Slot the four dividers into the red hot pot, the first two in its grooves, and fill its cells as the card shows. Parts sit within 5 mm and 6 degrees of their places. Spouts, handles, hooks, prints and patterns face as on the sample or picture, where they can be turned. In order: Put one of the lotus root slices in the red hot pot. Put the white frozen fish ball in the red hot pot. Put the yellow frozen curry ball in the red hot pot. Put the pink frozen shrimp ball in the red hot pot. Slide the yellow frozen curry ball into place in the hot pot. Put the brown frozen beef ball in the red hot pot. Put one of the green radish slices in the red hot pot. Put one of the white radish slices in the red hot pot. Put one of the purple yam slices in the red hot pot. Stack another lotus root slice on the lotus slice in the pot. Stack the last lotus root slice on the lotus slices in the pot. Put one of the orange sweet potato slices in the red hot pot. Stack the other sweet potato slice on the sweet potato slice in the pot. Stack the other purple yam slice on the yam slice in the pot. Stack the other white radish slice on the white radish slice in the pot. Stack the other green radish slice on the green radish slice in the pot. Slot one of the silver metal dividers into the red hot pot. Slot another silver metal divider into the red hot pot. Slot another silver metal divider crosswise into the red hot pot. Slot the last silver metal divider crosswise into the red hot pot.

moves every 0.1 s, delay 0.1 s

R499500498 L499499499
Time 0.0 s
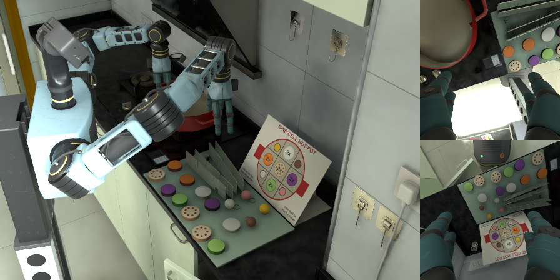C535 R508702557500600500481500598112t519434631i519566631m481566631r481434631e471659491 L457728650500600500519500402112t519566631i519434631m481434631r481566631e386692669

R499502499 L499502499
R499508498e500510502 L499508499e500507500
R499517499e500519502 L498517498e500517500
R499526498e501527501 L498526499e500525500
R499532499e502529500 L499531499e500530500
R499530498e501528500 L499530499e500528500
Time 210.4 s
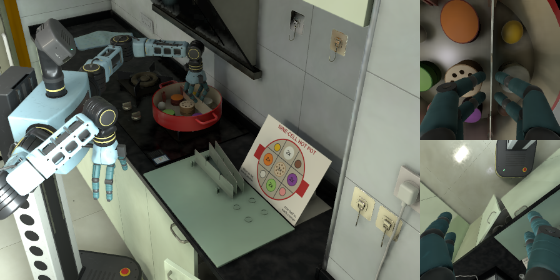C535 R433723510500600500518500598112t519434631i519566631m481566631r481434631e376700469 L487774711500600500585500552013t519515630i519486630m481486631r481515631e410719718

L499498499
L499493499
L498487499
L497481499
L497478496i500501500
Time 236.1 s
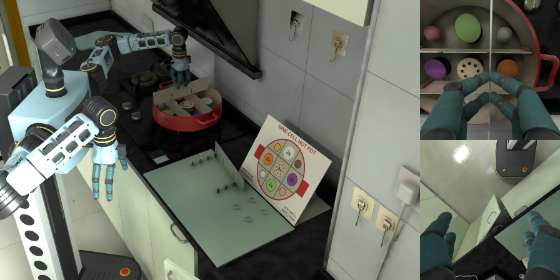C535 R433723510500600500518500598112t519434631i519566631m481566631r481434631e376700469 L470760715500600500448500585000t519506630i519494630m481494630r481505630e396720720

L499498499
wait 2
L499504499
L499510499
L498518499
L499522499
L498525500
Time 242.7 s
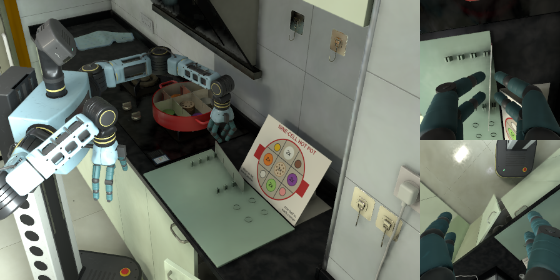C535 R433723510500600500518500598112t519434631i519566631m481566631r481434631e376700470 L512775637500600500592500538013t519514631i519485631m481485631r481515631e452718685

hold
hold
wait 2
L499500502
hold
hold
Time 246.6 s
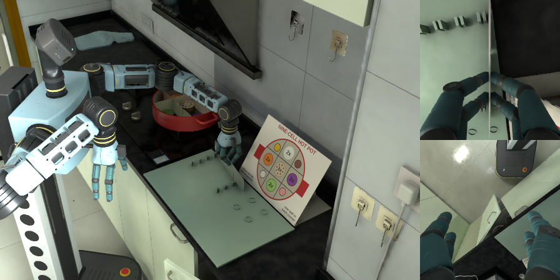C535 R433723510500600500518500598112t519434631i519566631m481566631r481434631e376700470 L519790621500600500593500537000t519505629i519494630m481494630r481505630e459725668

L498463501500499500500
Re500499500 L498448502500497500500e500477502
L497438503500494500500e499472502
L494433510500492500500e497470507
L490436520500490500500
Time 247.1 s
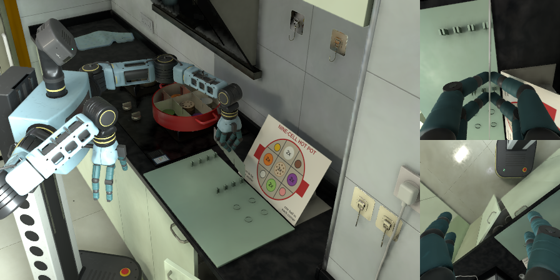C535 R433723510500600500518500598112t519434631i519566631m481566631r481434631e376700470 L519772622500600500591500541000t519505629i519494630m481494630r481505630e459718670

L484448532500490500500
L479463541500491500500
L479479541500492500500
L482490537500492501500
L484497533500489501500t499479487
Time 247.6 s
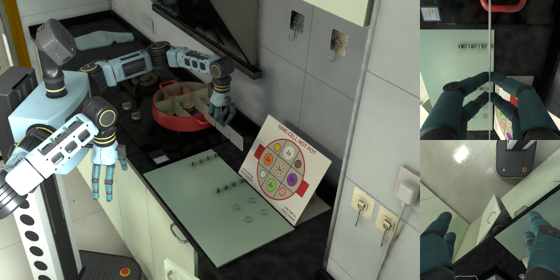C535 R433723510500600500518500598112t519434631i519566631m481566631r481434631e376700470 L513754634501600500586499551000t519505629i519494630m481494630r481505630e453710682

L484499532500485501500
L483500532500481500500
L482500533500478500500
R498499501 L483500533500477500500
L484499531500476501500e480499522
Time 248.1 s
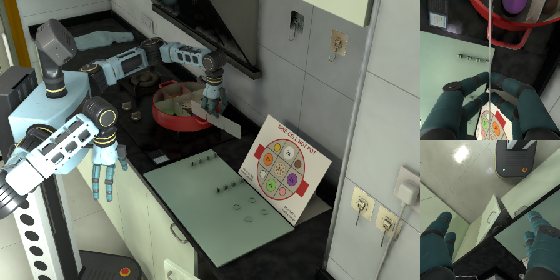C535 R433723510500600500518500598112t519434631i519566631m481566631r481434631e376700470 L505754649501600500570499572000t518505630i519494630m481494630r481505630e446712694

L485499529500476501500
L485499528500476501500
L485499527500476500500
L486499527500476500500
L486498526500477500500
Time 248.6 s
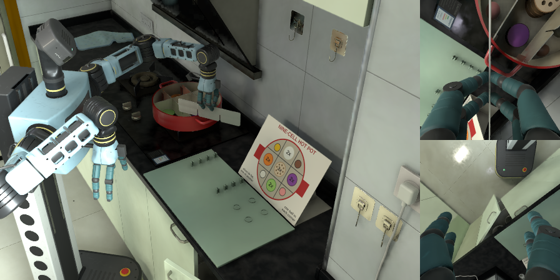C535 R433723510500600500518500598112t519434631i519566631m481566631r481434631e376699470 L499755661500600500540500592000t518505630i519494630m481494630r481505630e437712703

L486499526500477500500
L486499526500477500500
L486499526500476500500
L486499527500476500500
L486499527500476500500
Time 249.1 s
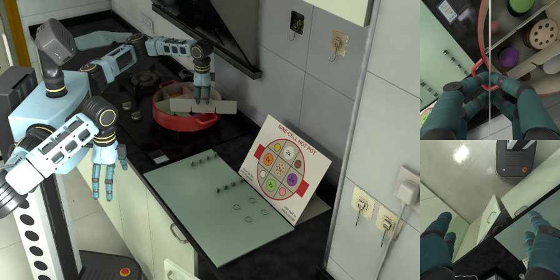C535 R433723510500600500518500598112t519434631i519566631m481566631r481434631e376699470 L494755671500600500510500599000t518505630i519494630m481494630r481505630e429714709

L485499528500476500500
L485498528500476500500
L484499530500476501500
L483499531500477501500
L483499532500478500500
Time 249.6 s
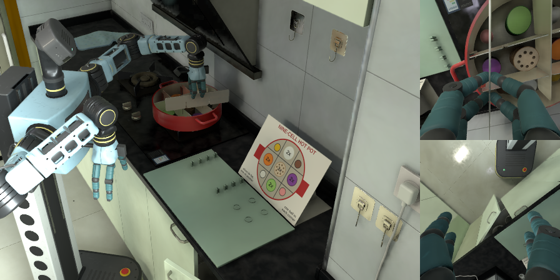C535 R433723510500600500518500598112t519434631i519566631m481566631r481434631e376699470 L488755685500600500471500596000t518505630i519494630m481494630r481505630e420716714

L484499530501481500500
L486498525501485500500
L490498518501490500500
L494498510500494500500t500480488i500533474
hold
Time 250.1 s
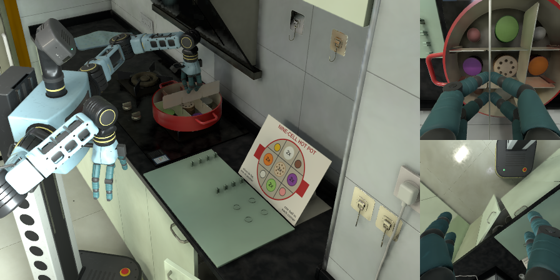C535 R433723510500600500518500598112t519434631i519566631m481566631r481434631e376699470 L482755696500600500449500586000t518505630i519494630m481494630r481505630e411718717

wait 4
L498498499
hold
hold
hold
L498501498
L498505498
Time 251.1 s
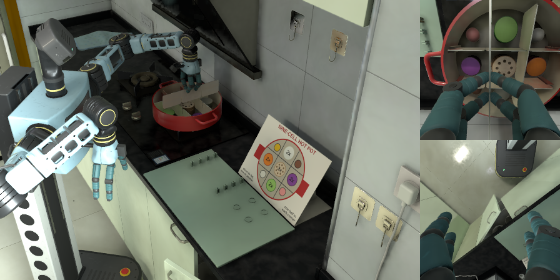C535 R433723510500600500518500598112t519434631i519566631m481566631r481434631e376699470 L482755697500600500448500585000t519505630i519494630m481494630r481505630e410718718

L498507498
L498506498
L500505497
L501503495
L502502494
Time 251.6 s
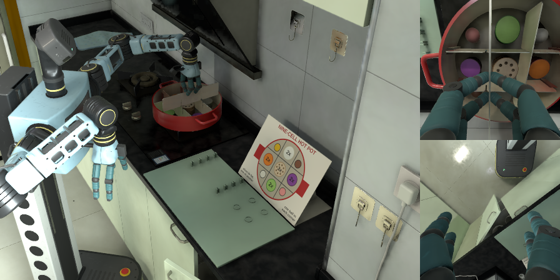C535 R433723510500600500518500598112t519434631i519566631m481566631r481434631e376699470 L482758696500600500448500585000t519505630i519494630m481494630r481505630e410718718

L502501494
L501502495
L500502497
L499504498
L499504499
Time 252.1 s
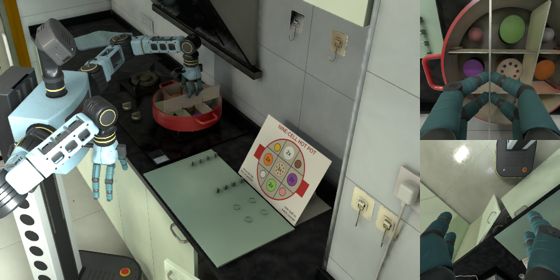C535 R433723510500600500518500598112t519434631i519566631m481566631r481434631e376699470 L483760694500600500448500585000t519505630i519494630m481494630r481505630e411718718

L499503500
L499501500
hold
hold
hold
L498503499
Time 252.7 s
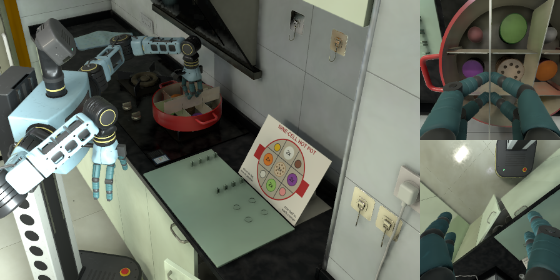C535 R433723510500600500518500598112t519434631i519566631m481566631r481434631e376699470 L483761694500600500448500585000t519505630i519494630m481494630r481505630e411718718

L498509499i499533474m499533474r499468476
L499518499
L499523500
L499525500
L498524500
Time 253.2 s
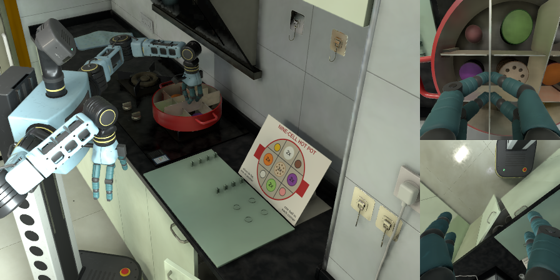C535 R433723510500600500518500598112t519434631i519566631m481566631r481434631e376699470 L483767694500600500448500585000t519505630i519494630m481494630r481505630e411719718

L498518500
L498512499
L499505499
hold
hold
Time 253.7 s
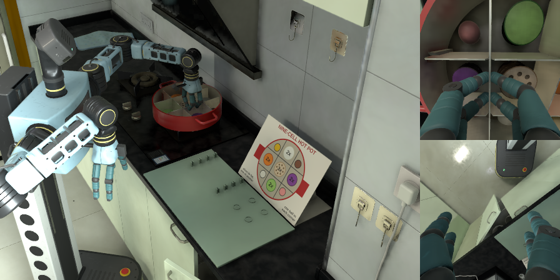C535 R433723510500600500518500598112t519434631i519566631m481566631r481434631e376699470 L483775694500600500448500585000t519505630i519494630m481494630r481505630e410720718

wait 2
L499500500t500490495i500519489m499519489r499482490
L499499500t499500500i500499500m500500501r500501500
Lt500502500i500498500m500498500r500502500
Lt500504500i500496500m500496500r500504500
Lt500506500i500494500m500494499r500506500
Lt500507500i500494500m500493500r500507500
Lt500505501m500495501
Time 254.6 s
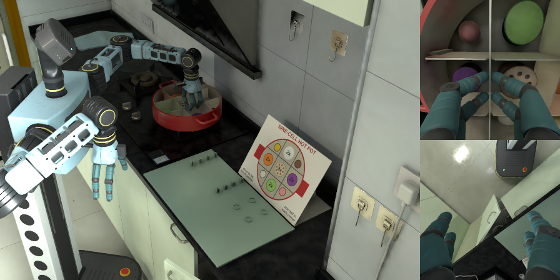C535 R433723510500600500518500598112t519434631i519566631m481566631r481434631e376699470 L483775694500600500448500585003t519509630i519490630m481491631r481509630e410720718

Li500498501
hold
hold
L499496500r500500501
L499490500
L498480499t500512500i500487500m500488500r500512500
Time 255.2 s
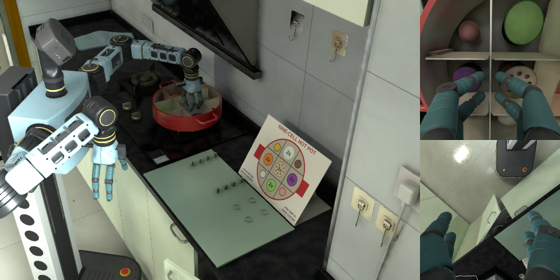C535 R433723510500600500518500598112t519434631i519566631m481566631r481434631e376699470 L483774694500600500448500585014t518515631i519485631m481485631r481515631e410720718

L498467498t500524500i500475500m500476500r500524500
L495458491t500530500i500469500m500469500r500531500
L491455479m500477499
L484461464i500487499r500513499
L478469451
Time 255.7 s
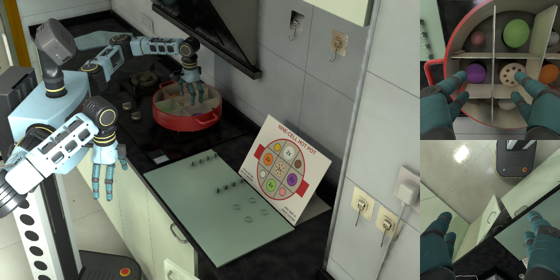C535 R433723510500600500518500598112t519434631i519566631m481566631r481434631e376699470 L481760690500600500448500585075t518546631i519455632m481455632r481545632e411718718

L474477442
L472482438
L472484439e519492492
L474486444e521489490
L479488454
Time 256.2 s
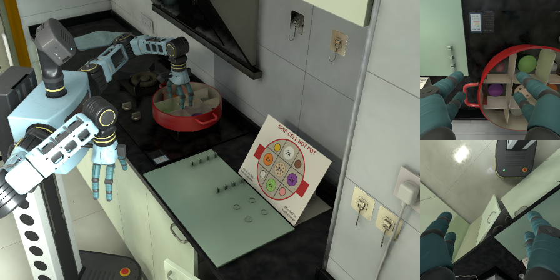C535 R433723510500600500518500598112t519434631i519566631m481566631r481434631e376699470 L471750666501600501448500585080t518548631i519452631m481452631r481548631e416717716

L484492466
L489495479
hold
hold
hold
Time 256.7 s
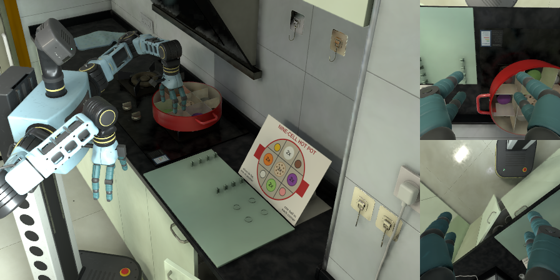C535 R433723510500600500518500598112t519434631i519566631m481566631r481434631e376699470 L466747654500600500448500585080t518548631i519452631m481452631r481548631e422713713

L499500500
hold
hold
hold
hold
L500500500
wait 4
